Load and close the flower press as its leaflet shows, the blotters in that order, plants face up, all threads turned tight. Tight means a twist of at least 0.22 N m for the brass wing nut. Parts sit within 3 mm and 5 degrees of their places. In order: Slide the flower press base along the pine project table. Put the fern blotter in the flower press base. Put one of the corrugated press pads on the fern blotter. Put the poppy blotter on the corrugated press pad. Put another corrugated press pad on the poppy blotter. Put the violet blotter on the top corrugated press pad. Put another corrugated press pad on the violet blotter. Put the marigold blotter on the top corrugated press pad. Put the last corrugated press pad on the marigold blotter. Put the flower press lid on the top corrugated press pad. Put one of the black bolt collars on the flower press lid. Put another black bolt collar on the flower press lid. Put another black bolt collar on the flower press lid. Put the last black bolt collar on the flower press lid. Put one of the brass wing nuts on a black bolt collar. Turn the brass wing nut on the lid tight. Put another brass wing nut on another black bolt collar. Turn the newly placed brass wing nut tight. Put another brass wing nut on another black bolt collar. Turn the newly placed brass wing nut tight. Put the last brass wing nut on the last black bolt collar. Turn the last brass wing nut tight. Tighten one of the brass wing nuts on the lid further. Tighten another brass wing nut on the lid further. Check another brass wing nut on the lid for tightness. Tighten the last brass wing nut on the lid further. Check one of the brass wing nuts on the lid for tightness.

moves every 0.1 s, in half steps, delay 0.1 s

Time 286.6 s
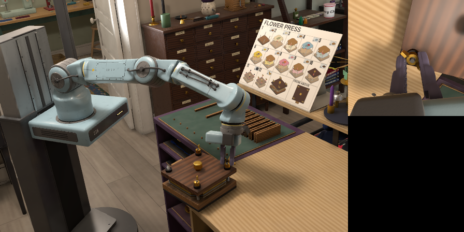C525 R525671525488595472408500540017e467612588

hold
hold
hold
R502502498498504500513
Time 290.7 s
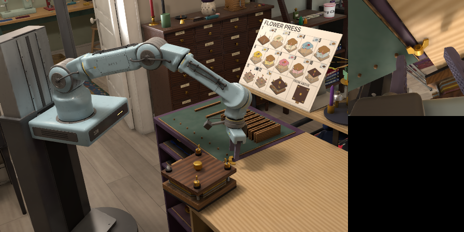C525 R531686569488599497513498401051e470599599

R496526492
R499516484500500500500
R499506478
R499502476
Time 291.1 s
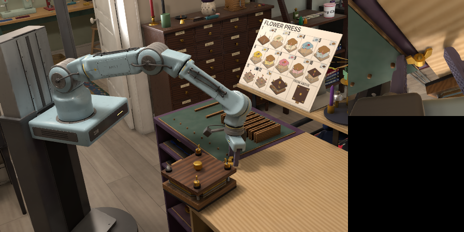C525 R530691567487599497514499401051e470604597

R499502476
R501500484
R499500490
hold
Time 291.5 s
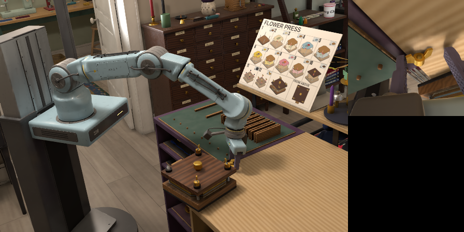C525 R530692563487599497514499401051e470606595

hold
hold
R504500502500508500500
R506502502500518500500
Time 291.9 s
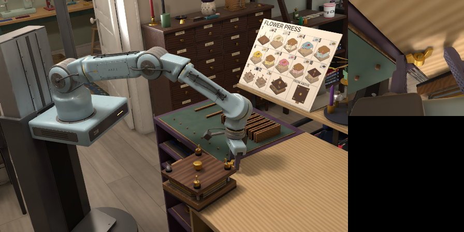C525 R530692562487599497513499401051e469606595

R508506502500524500500
R508506502500526500500
R504508502500516500500
R500508500
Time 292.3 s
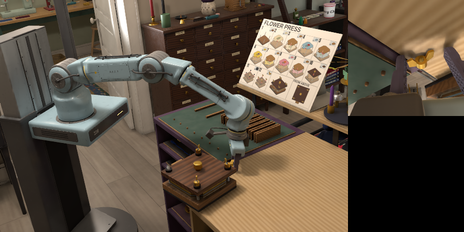C525 R532693563487599499496499400051e470610595

R500504498
hold
hold
R502502498500500500480
hold
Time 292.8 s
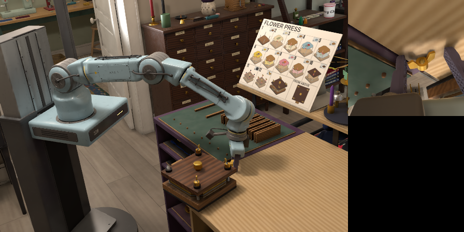C525 R532693563487599500495499400051e470611595

hold
R500502500
hold
hold
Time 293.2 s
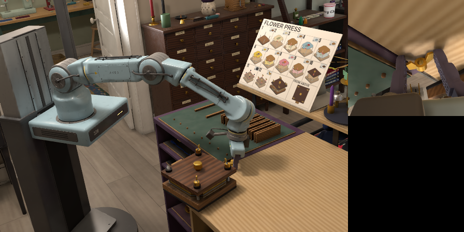C525 R532693562487599500495499400037e470611595

hold
R500502500500500500490
hold
hold
hold
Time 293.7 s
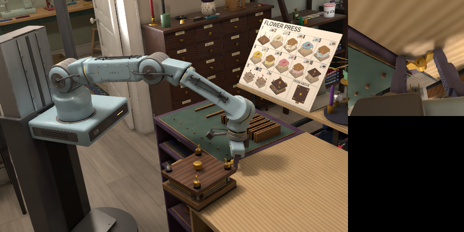C525 R532693562487599500495499400037e470611595

hold
hold
hold
hold
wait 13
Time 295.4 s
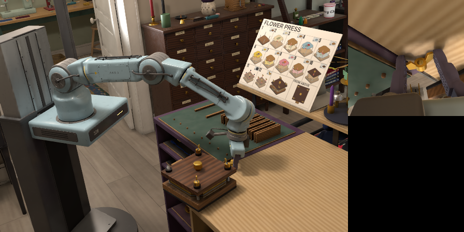C525 R532693562487599500495499400037e470611595

hold
hold
hold
hold
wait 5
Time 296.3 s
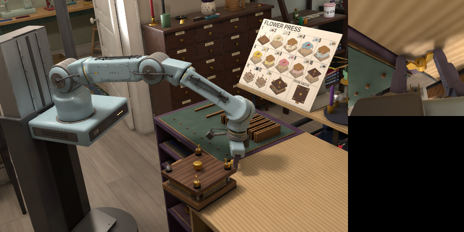C525 R532693562487599500495499400037e470611595

R500490500
R500474500
R502454496498502496500
R503444490493506490500
R505446482489510483500
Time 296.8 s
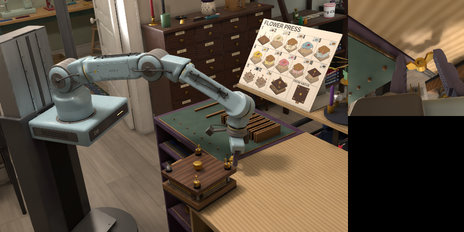C525 R532688562488599499495499400037e470607595

R507454476487514477500
R505460474487518473500
R503462474486520471500
R499462474486520471500
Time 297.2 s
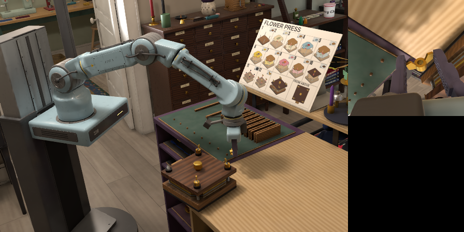C525 R533678557504599491484491402037e466591595

R497462472488522471500
R495462472488522471500
R490460470489522473500
R487460473489522473500
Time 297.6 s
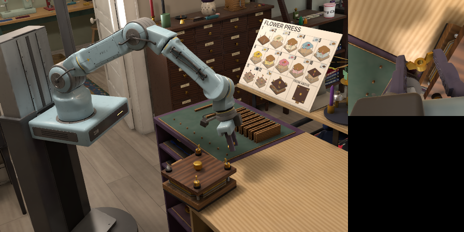C525 R533670551523595479466488407037e460579597

R482460471489522473500
R478458469489524473500
R476458469489524473500
R472458469487522473500
